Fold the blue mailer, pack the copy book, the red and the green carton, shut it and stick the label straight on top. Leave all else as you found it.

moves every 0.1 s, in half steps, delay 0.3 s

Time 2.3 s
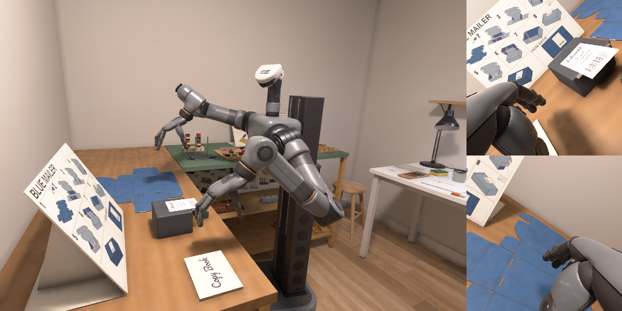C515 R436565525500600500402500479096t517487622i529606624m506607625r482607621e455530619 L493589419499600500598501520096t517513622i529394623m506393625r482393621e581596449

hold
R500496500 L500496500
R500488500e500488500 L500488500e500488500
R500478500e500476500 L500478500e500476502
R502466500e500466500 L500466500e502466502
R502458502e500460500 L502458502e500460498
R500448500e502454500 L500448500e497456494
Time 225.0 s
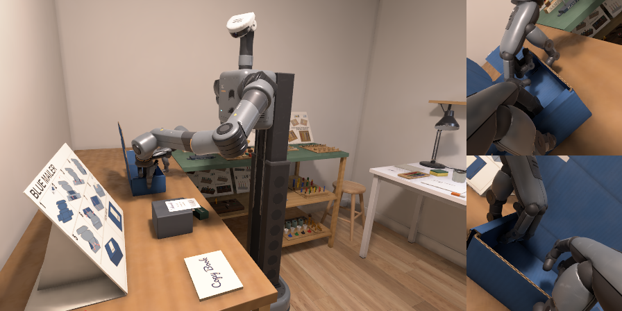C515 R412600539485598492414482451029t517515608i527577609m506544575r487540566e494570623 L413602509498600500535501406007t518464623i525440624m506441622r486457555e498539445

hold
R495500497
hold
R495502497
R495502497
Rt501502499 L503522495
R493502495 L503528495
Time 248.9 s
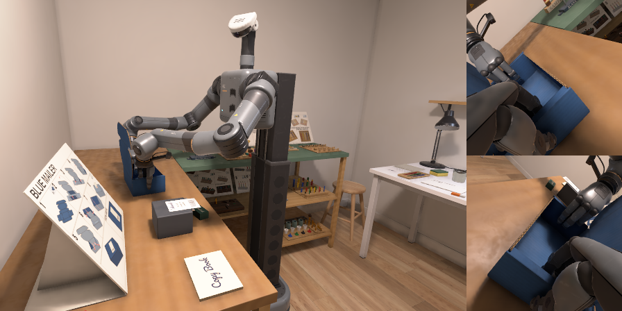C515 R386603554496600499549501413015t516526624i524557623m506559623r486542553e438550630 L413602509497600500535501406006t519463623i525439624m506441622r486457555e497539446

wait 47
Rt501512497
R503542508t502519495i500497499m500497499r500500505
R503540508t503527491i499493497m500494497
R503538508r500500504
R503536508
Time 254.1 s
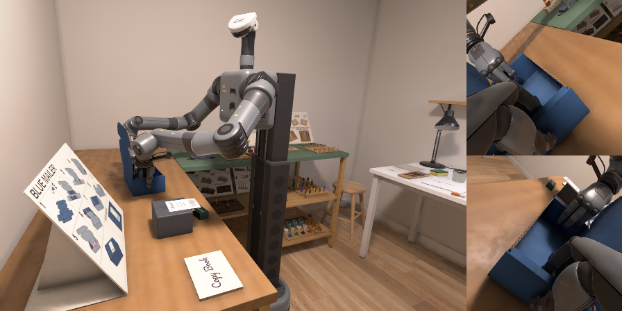C515 R386603554496600499549501413015t516526624i524557623m506559623r486542553e438550630 L413602509497600500535501406006t519463623i525439624m506441622r486457555e497539446

Ri500497499
R503536506m500499500r500501503
R503534506
hold
hold
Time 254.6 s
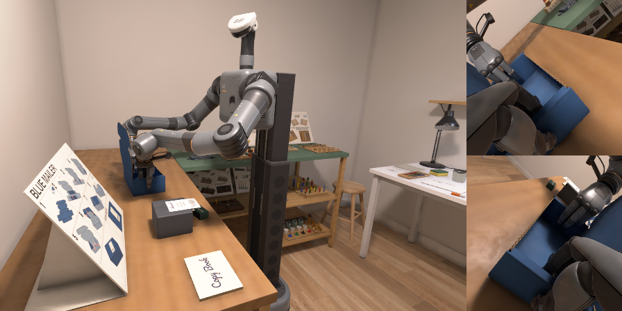C515 R386603555497600499549501413009t516528624i524553622m506554621r486543554e438550630 L413602509497600500535501406006t519463623i525439624m506441622r486457555e497539446

L505522495
L505506495
L504502497
R503534508
R503532508
R503530508
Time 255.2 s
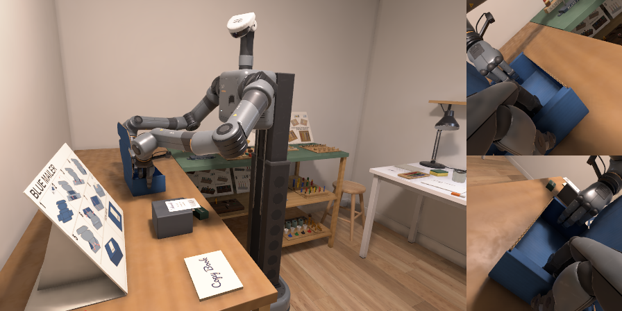C515 R386603555497600499549501413009t516528624i524553622m506554621r486543554e439550631 L414602509499600500535501406007t519462622i525437624m506440623r486457555e497539445

hold
R503528506
R503516506
R503502506
R503500506m500498499
Rt503523492i500495498
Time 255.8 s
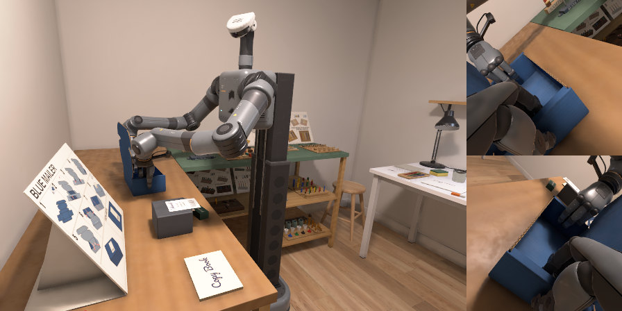C515 R385603555497600499549501413009t516528623i524553622m506554621r486543554e439550631 L414602509499600500535501406007t519462622i525437624m506440623r486457556e497539445

Rm500496498
hold
hold
R500504500
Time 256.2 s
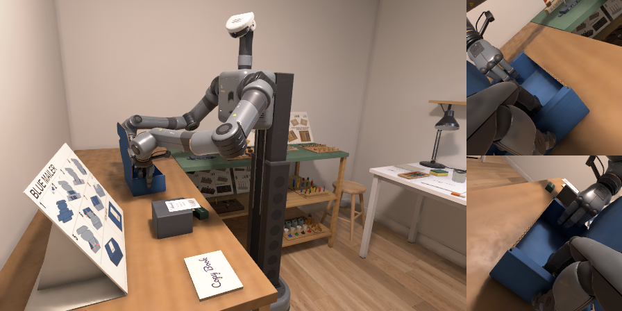C515 R386602555499600500549500413008t516530623i524555623m506555622r486544556e438550631 L413602509500600501535501406007t519462622i525437624m506440623r486457556e498539445

R500502500
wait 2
R514500498501506496500 L509506495500504498500
R530500496501510496500 L517506489500510498500
R535502493499512496500 L520506487500512500500
R535502493500512498500i499493498 L522506487502510500500t502478490m500508496
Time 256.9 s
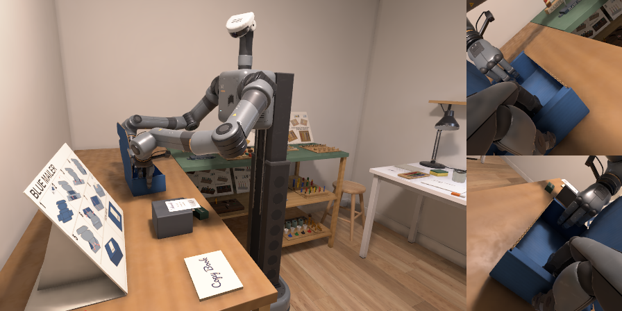C515 R386602555500600500548500413008t516531623i524555623m506555622r486544556e438550631 L414602509500600501535501406007t519462622i525437624m506440623r486457556e498539445

R535502491500512498500t504522493 L520506487502510498500
R535502491499510496500i499493497 L518506487500512498500
R533500493499510496500 L518504487500512498500
R535500493500510498500 L520504487500510498500
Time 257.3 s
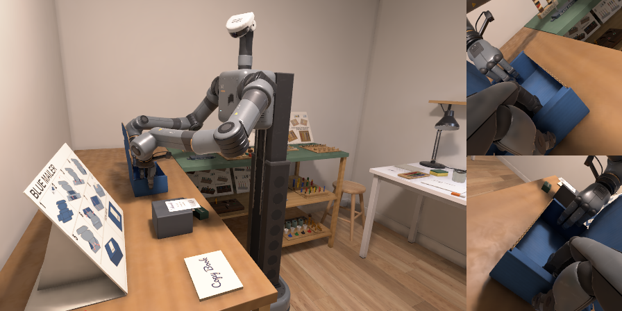C515 R393602554500600500542500409008t516530623i524555623m506555622r486544556e443552635 L417602506500600501528501404007t519462622i525437624m506440623r486457556e499538443

R535502491500512498500 L520504487500510498500
R535502491500512498500 L520504487502510500500
R535500493500510498500 L521504489502512498500
R531500493500510498500 L519504489500510498500
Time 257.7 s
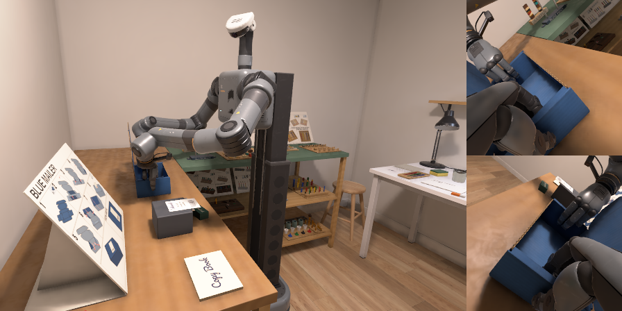C515 R400602553501600500535500406008t516530623i524554623m506555622r486544556e449554638 L420602503500600500521500402007t519462623i525437624m506440622r486457556e501536442

R519502495 L511504494500506498500
Rm500495497
hold
hold
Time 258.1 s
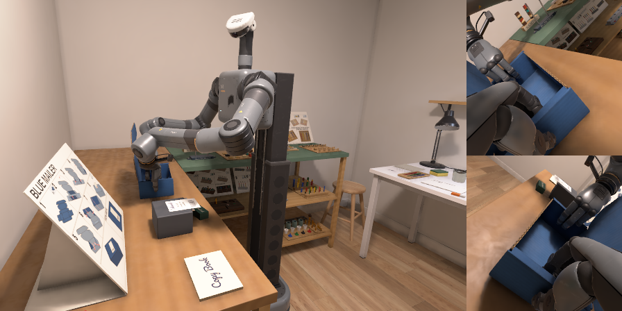C515 R407602552501600500528500404008t516531624i524554623m506555622r486544556e454555641 L424602500500600501514501401007t519462623i525437624m506440622r486457556e503535440

Rt501511497i500497499m500498499 Lt501489496i499507498m500504498
Rt500501500i500500501m500500501 Lt500499500i500501500m500501500
Rt500499500i500501500m500501500 Lt500501500i500499500m500499500
Rt500499500i500502500m500502500 Lt500501500i500498500m500498500
Rt500499499i500502499m500503499 Lt500501500i500498500m500497500
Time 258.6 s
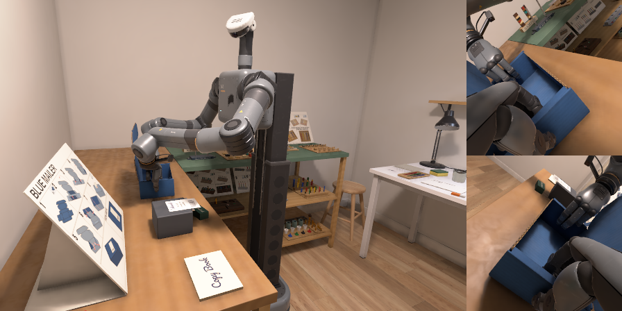C515 R408602551501600500527500404008t516530624i524554623m506555622r486544556e455555642 L424602500500600501513501401007t519462623i525437624m506440622r486457556e503535440

Rt500498499i500503500m500503500 Lt500502500i500497500m500497500
Rt501493499i501511501m500510501r500498503 Lt499512500i501492500m500491501r500502504
Rt501491500i501514501m500513502r500499504 Lt498514500i501492500m500490501
Rt501494500i501512501m500512502r500498509 Lm500493501r500502509
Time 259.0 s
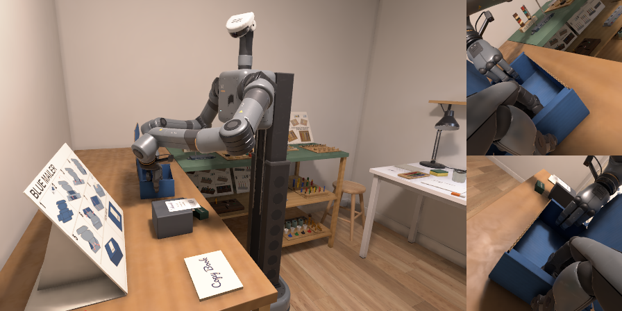C515 R408602551501600500527499404013t516527624i524556623m506557622r486543556e455555641 L424602500501600501513501401012t519465623i525435624m506438623r486457556e503535440

Ri501507501r500499507 Li500498500m500497501
Rt500501500m500503501r500497509 Lr500501507
Rr500499509 Lr500500508
R500506500502500498500i500501500 Lr500500508
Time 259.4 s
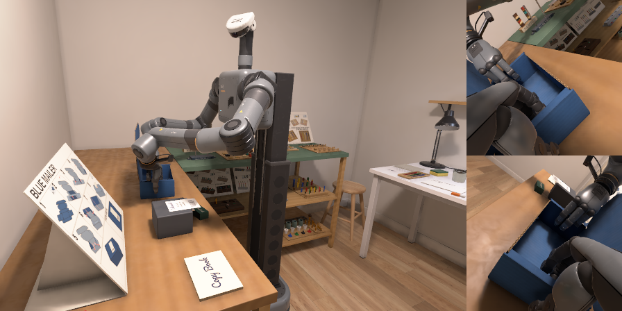C515 R408602551501600499527499404034t516520623i526569624m506570623r487542560e455555641 L424602500500600501513501401033t517477623i526427624m506428624r487459560e503535440

Rr500502507 Lr500499509
Rr500502506
hold
hold
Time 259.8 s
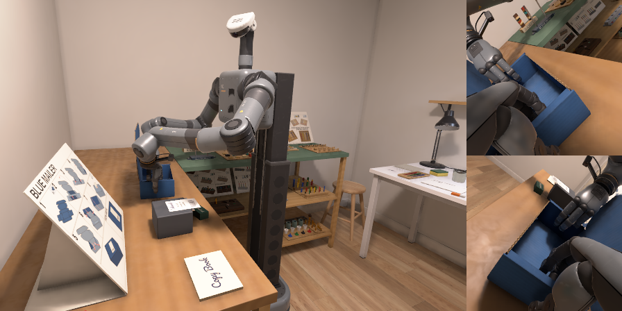C515 R408601551501600499526499404036t517521623i526572625m506573624r487539567e455555641 L424601500500600501513501401036t517479623i526427625m506427624r487461566e503535440

hold
hold
Rr500501504
Rr500501503 Lr500499504
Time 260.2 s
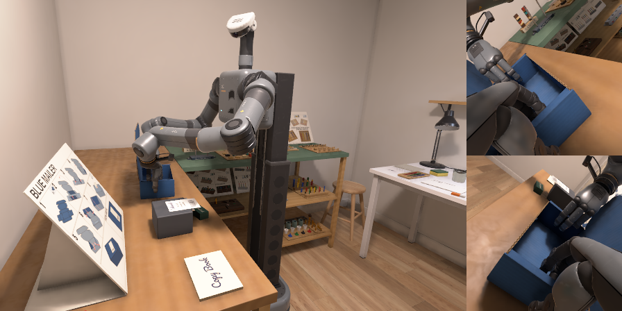C515 R408600551500600499526499404036t517521623i526573625m506573624r487540568e455555642 L424601500499600501513501401036t517479623i526427625m506427624r487461569e504535440

Lr500499503
hold
Rr500502502
Lr500499502
R498506502t500494500i501506500m500506500r500501502 L502508500499496496500t500506500i501494500m500493500
R497498507501498496500t500493500i501507500m500507500 L502498502499488496500t500507500i501493500r500499501
R495490509m500506500r500500502 L502488502500480498500m500494500r500499501
R493480509502498498500 L501480504500478498500
R495470509500498500500r500500499 L501470504500484500500r500500498
R499462506500498500500r500499498 L500460502500490500500
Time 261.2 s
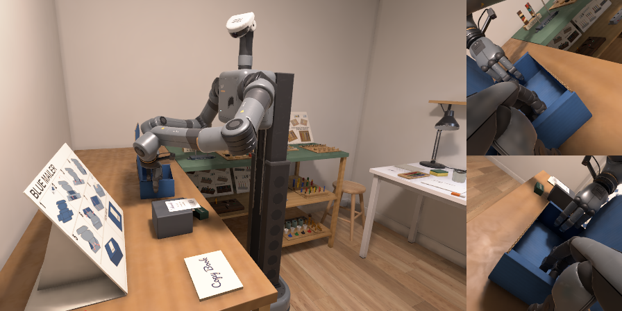C515 R408600552502600499527499404047t517516623i526579625m506578624r487541569e455555642 L425600500500600501519501402047t517485623i526421625m506421624r487459569e505535440

R500458502 L500456502
R500456500 L500456500
R496456529498512500500r500500499 L515460478502490502500
R488456581492532499500 L541468437505474503500
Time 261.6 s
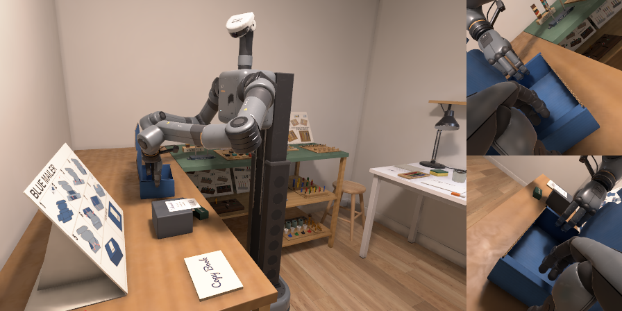C515 R407593554502600500528499404050t517514623i527580625m506580624r487540568e453553643 L425593501500600501529501404049t517486623i527420624m506420624r487459567e507533438

R485454619488546500500e596480575 L562470410505462505500
R485450630486550502500e606482563 L571468405505458505500
R477452631486554502500e606484547 L568470401507458505500
R468456630488554500500e597488530 L564474402507458505500
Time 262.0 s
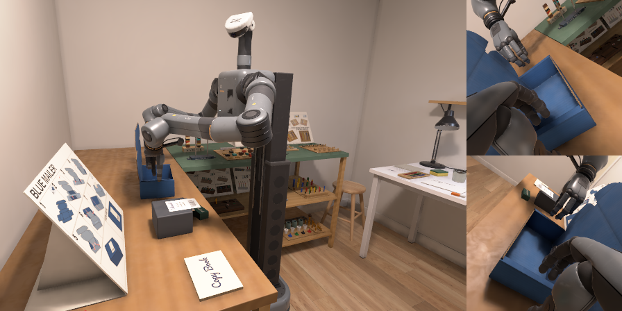C515 R405584564502600496513496401050t516514623i527580625m506580624r487540567e457550650 L429585492499600503541503409050t517486623i527420624m506420624r487459567e516527433

R470464610490548499500 L557476409507462505500
R479478576492534499500 L549478422505468503500
R485486553496522499500 L545482433505472503500
R489492536498514500500 L541484437505474503500
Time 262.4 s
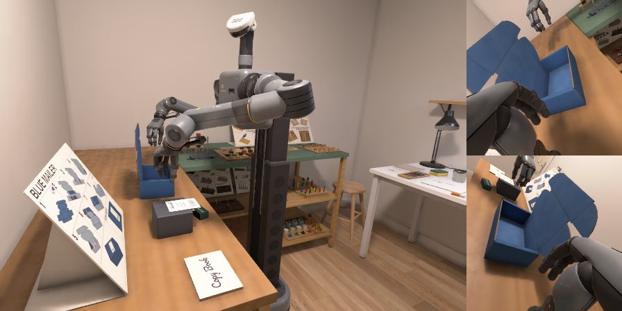C515 R400573591497599486475485404050t516514623i527580625m506580624r487540567e480547660 L444578471493600506567510427050t517486623i527420624m506420624r487459567e541506430

R494496517 L540482440505474503500e491394534
R499500504500502500500 L538480440505474503500e503426532
R500500498 L536478440505474503500e520456527
L535484448504478501500e531482520
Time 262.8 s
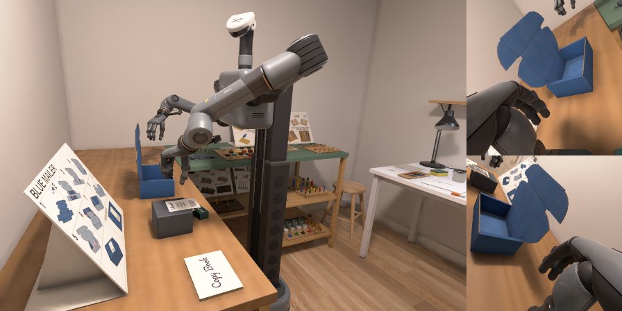C515 R397570601494598482461482410050t516514623i527580625m506580624r487540567e487546661 L454575457488599507581514443050t517486623i527420624m506420624r487459567e547478435

L530488457504482501500e535496515
L519494475504490501500e522500511
L509498491502496500500e511502504
hold
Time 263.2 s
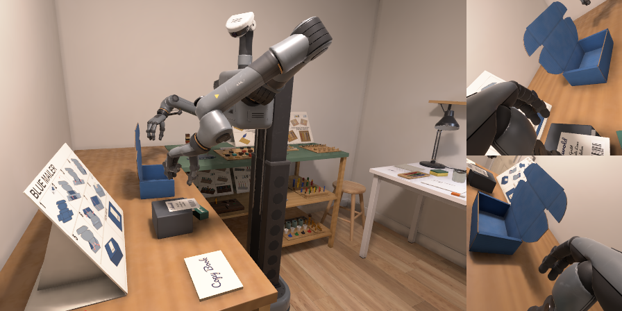C515 R397570601495598483461482410050t516514623i527580625m506580624r487540567e488546661 L461570445484598507589517458050t517486623i527420624m506420624r487459567e550467441

hold
hold
hold
hold
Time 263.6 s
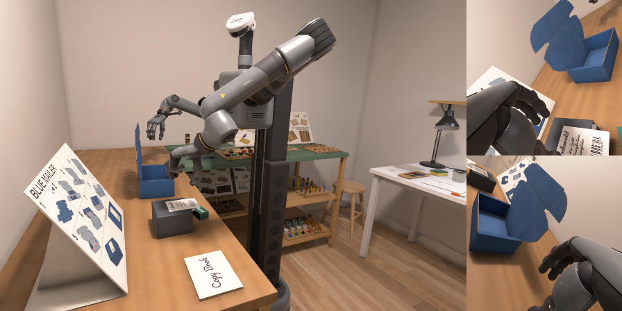C515 R397570601495598483461482410050t516514623i527580625m506580624r487540567e488546661 L462570442484598508591518462050t517486623i527420624m506420624r487459567e553467442

R502498502
hold
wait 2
B495500503
B482500511
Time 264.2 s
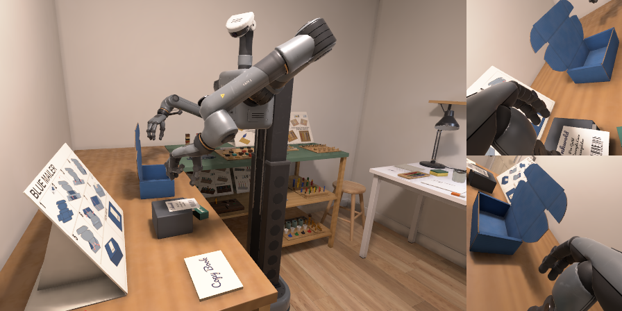C515 R397570601495598483461482410050t516514623i527580625m506580624r487540567e488546661 L462570443484598508591518462050t517486623i527420624m506420624r487459567e553467442

B466499521
B457499527
B458499526
B468499518
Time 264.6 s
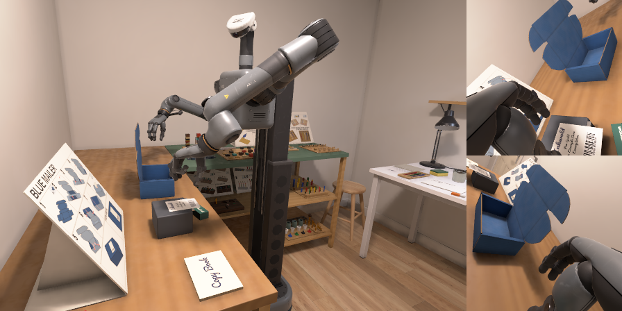C515 R399571600496598483462482409050t516514623i527580625m506580624r487540567e490546662 L468571443484598508591517463050t517486623i527420624m506420624r487459567e558467444

B484500509
hold
hold
hold
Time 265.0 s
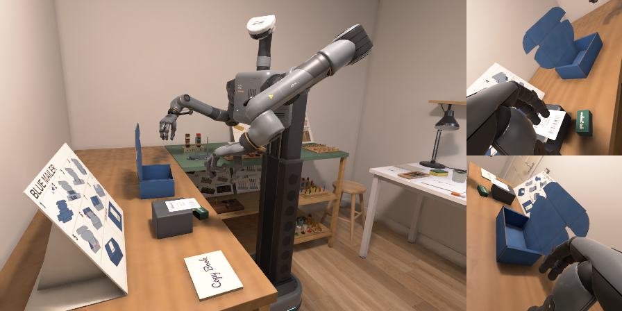C515 R415569599495598482469481407050t517514623i527580625m506580624r487540567e497546666 L494569447482598506594519470050t517486623i527420624m506420624r487459567e582467453

hold
hold
hold
hold
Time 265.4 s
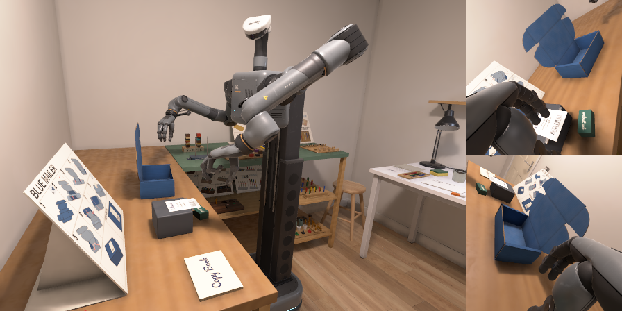C515 R412570599496598482468482407050t517514623i527580625m506580624r487540567e498546666 L490570446484598507594518469050t517486623i527420624m506420624r487459567e582467453

hold
hold
hold
Lt500505501i501493500m500497500
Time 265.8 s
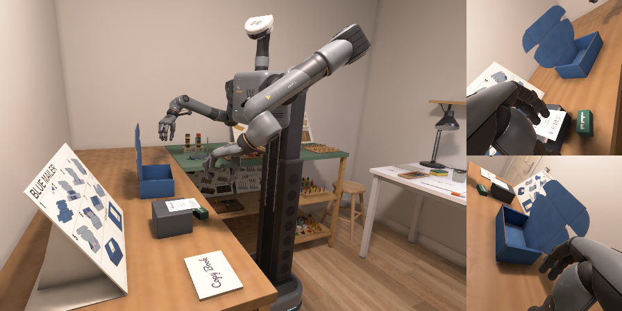C515 R412570599496598482468482407050t517514623i527580625m506580624r487540567e498546666 L491570446483598506594518470050t517486623i527420624m506420624r487459567e582467454

Lt499521500i502477496m500484499r500499512
Lt499535494i504461488m500468493r499480537
Lt500541485i504462485m500460488r495436544
Lt501531484m500465485r493417525
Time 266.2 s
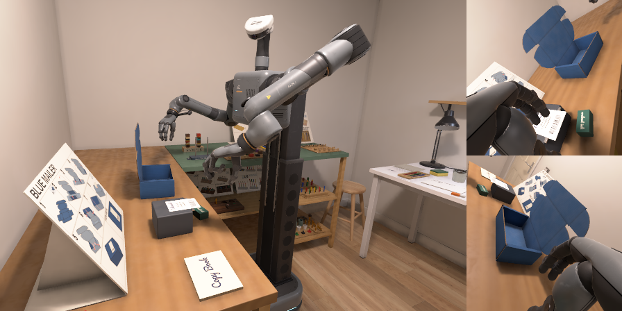C515 R413570599496598482469482407050t517514623i527580625m506580624r487540567e498546666 L492570446483598506594518470055t517489624i527416625m506419624r487459568e582467454

Lt501518488i502486491m500479489r494435502
Lm500490493
Lr499487493
Li500499499r499492496
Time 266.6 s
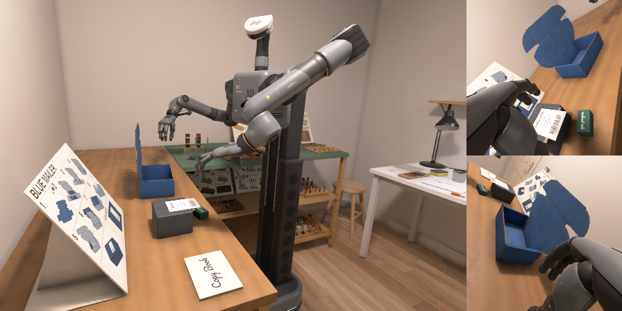C515 R413570599496598482469482407050t517514623i527580625m506580624r487540567e498546666 L492570446483598506594518470096t518523617i531375610m506375612r482391614e582467454

Lt500502498
hold
hold
L499526452499482496500t500499500i500502502m500502502r500503502
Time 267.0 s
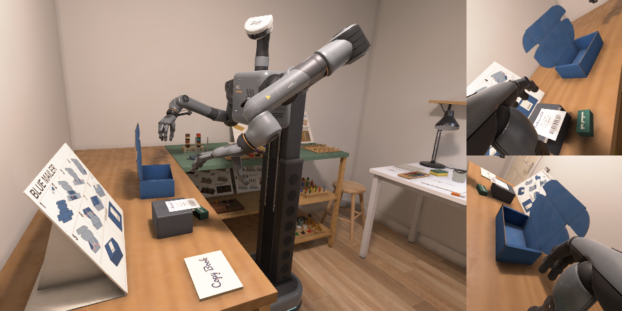C515 R413570599496598482469482407050t517514623i527580625m506580624r487540567e498546666 L492570446483598506594518470096t517536608i532370606m506369607r480370605e582467454

L496552404501464492500t500495505i499508507m500508507r501509507e486538472
L497566383501456490500t500490508i499512510m500512510r501512510
L495564383499456490500t500490508i499512510m500512510r501512509
L498558393499460490500t500494504i499506504m500505504r501505504
L498550401499464490500i500504503m500504503r500504502
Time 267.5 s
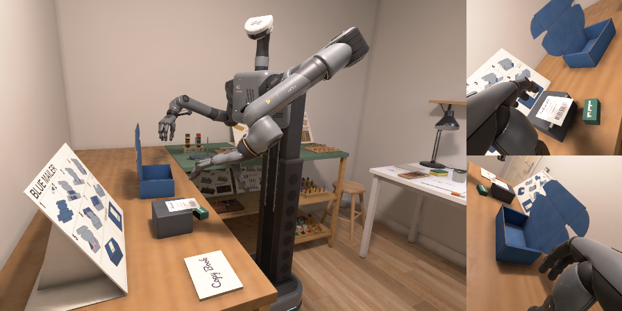C515 R413570599496598482469482407050t517514623i527580625m506580624r487540567e498546666 L491575437486599505597515482096t517535608i532373609m506371610r480372607e581471450

L498548403497464490500i500502501
L498550405497464492500t500499500
L499550407497464494500t500499500
L500542415497470494500t500499500i500501500m500501500
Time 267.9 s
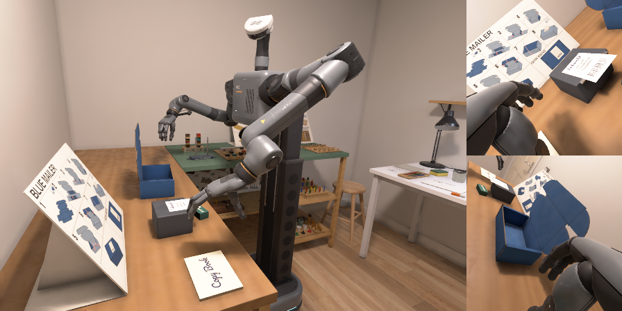C515 R413570599496598482469482407050t517514623i527580625m506580624r487540567e498547666 L491588413493600502599507511096t517526616i530383617m506382618r481383615e576482444

L500532433497476494500t500498501
L500516460
Li500499500
L499498496498498500500
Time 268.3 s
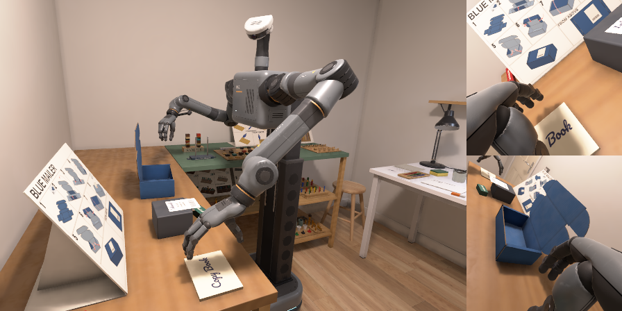C515 R413570599496598482469482407050t517514623i527580625m506580624r487540567e498547666 L490599395498600501594502535096t517524616i530385618m506384620r481384615e571493440

hold
hold
L499526508
L496548517498502500500
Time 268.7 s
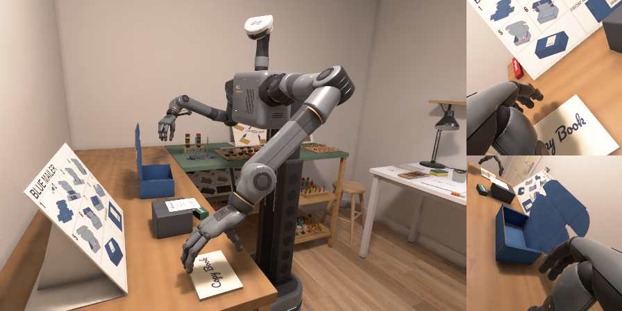C515 R413570599496598482469482407050t517514623i527580625m506580624r487540567e498547666 L490601390499600500591501540096t518523617i530385618m506384620r481384615e570497440

L498548512
L499536504
L500520500
hold
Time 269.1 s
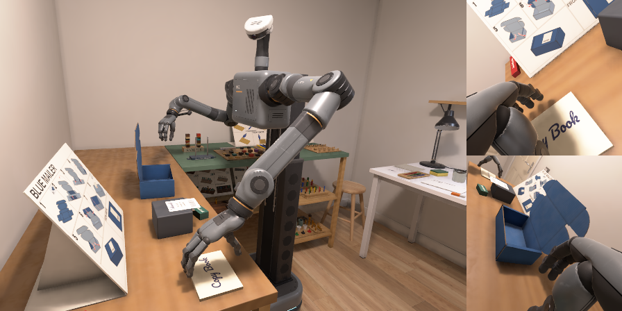C515 R413570599496598482469482407050t517514623i527580625m506580624r487540567e498547666 L489606392499600499592501540096t517522617i530385618m506384620r481384615e570501440

hold
hold
L500502500
L500506500
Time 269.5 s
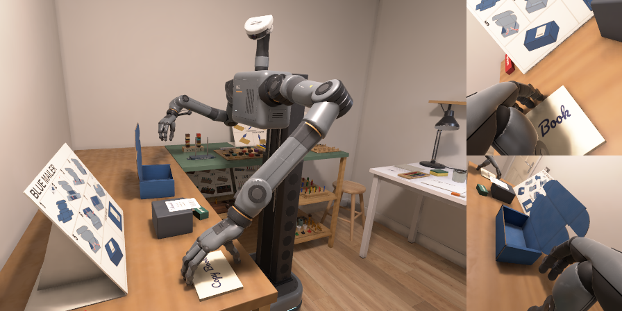C515 R413570599496598482469482407050t517514623i527580625m506580624r487540567e498546666 L489611393499600499592501540096t517522617i530385618m506384620r481384615e570506440

L498508500502500500500
L498508500
L500500500500500500500m500499500
hold
hold
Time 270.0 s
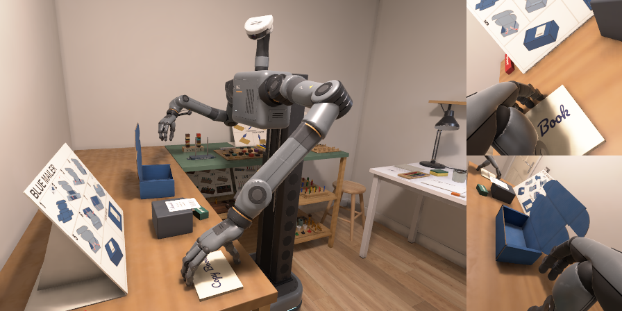C515 R413570599496598482469482407050t517514623i527580625m506580624r487540567e498546666 L489611392499600499592501540096t517522617i530385618m506385619r481384615e569506440

L500500502
hold
hold
L498498500t499496501i499507504m500506503r500504503
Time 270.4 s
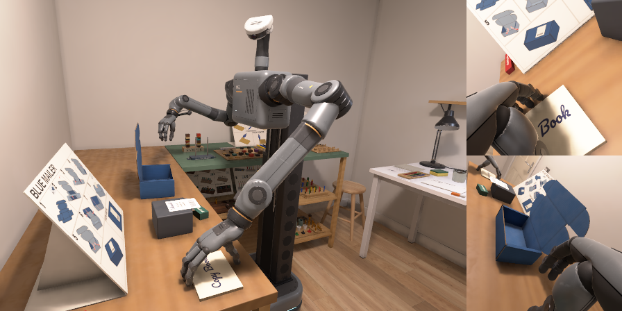C515 R413570599496598482469482407050t517514623i527580625m506580624r487540567e498547666 L489611392499600499592502540096t517522617i530385618m506384619r481384615e569506440

L498496500t499490505i499512506m500511505r501510506
L500494502t500490505i499514506m500512505r501511505
L502496502502500498500t500489505i500503501m500511503r501511503
L502498502t500497501i500502501m500500501r500505501
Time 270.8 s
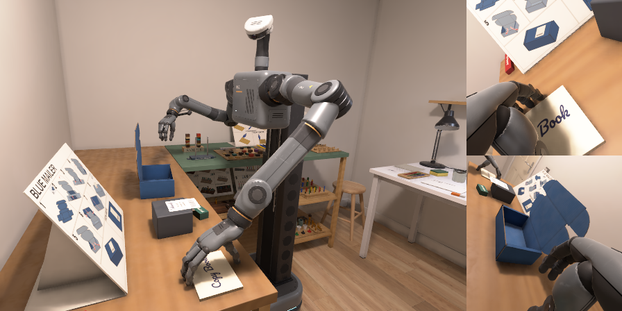C515 R413570599496598482469482407050t517514623i527580625m506580624r487540567e498547666 L489611393499600499592501540096t517522617i530386619m506385620r481385616e569506440

L500498502t500494501i500503501m500499500r500501500
Lt500493502i500505502m500499500r500502500
L500500500t500496501i500503501
Lt500491503i499507502m500505501
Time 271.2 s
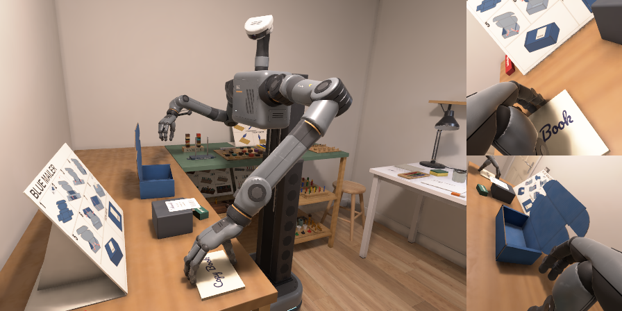C515 R413570599496598482469482407050t517514623i527580625m506580624r487540567e498546666 L489610393499600500592501540096t517513622i529394623m506394624r482396621e569504439

Lt500490503i499508502m500506501r500503501
hold
Li500505501m500503500
L505504503
